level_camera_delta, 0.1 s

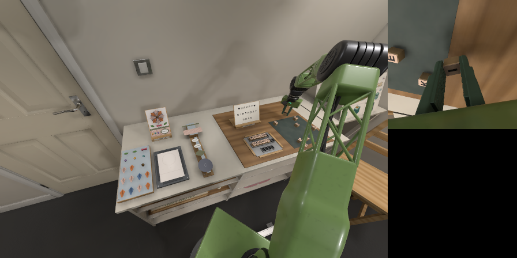R 696 643 760, 7 99 -8, -68 10 73, 23. Base. Camera 687, 0 73 69, 100 0 0

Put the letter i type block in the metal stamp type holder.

R491481490500487502477 B500500500
